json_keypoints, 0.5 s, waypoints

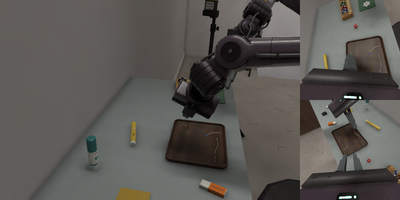R 519 138 139, 28 60 -75, 90 -43 0, 20. L 624 285 95, 22 -58 -78, -93 12 -36, 0. Camera 591 947 462, 19 -87 -44, -98 -22 0
{"right": {"points": [485.0, 65.7, 228.3, 501.2, 146.6, 138.9, 537.2, 129.5, 138.8]}, "left": {"points": [597.4, 354.8, 188.5, 614.8, 286.2, 91.1, 633.3, 283.8, 98.2]}}

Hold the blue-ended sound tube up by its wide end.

{"right": {"points": [484.9, 66.0, 228.3, 501.1, 146.8, 138.9, 537.0, 129.8, 138.8]}, "left": {"points": [599.4, 375.7, 170.6, 616.5, 307.2, 73.1, 634.8, 304.1, 80.6]}}
